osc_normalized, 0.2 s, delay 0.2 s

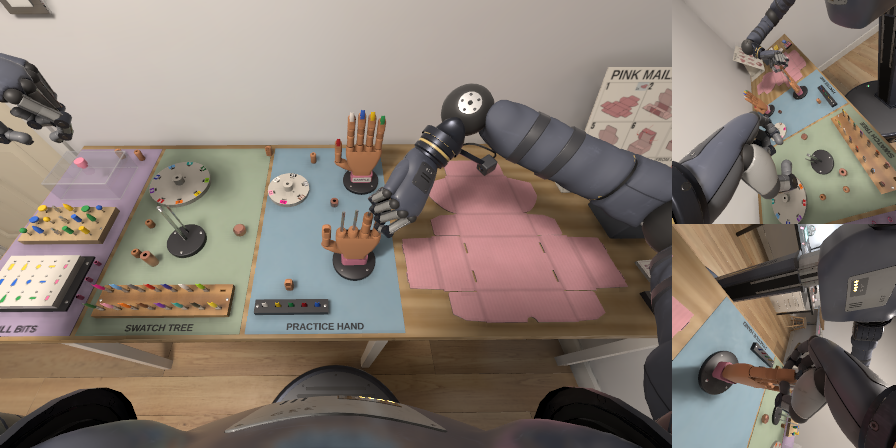R 415 -71 174, 12 60 -79, -98 20 0, 4, tips 15 33 106, 18 59 106, 6 45 62, -10 43 56, -22 42 51. L 438 410 324, 1 0 -100, -9 100 0, 14, tips 17 -26 106, 17 -68 108, 7 -44 74, -10 -40 66, -21 -39 60. Base. Head 0 56. Camera 119 1 590, 56 0 -83, 0 -100 0

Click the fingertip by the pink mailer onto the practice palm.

[0.002, -0.003, 0.011, 0.000, 0.000, 0.000, 0.87, -0.007, -0.032, 0.007, -0.010, 0.030, 0.006, 0.000, 0.000, 0.000, 0.000, 0.000, 0.000, 0.000, 0.000, 0.000, 0.000, 0.000, 0.000, 0.000, 0.000, 0.000, 0.70, 0.000, 0.000, 0.000, 0.000, 0.000, 0.000, 0.000, 0.000, 0.000, 0.000, 0.000, 0.000, 0.000, 0.000, 0.000, 0.000, 0.000, 0.000, 0.000, 0.000]
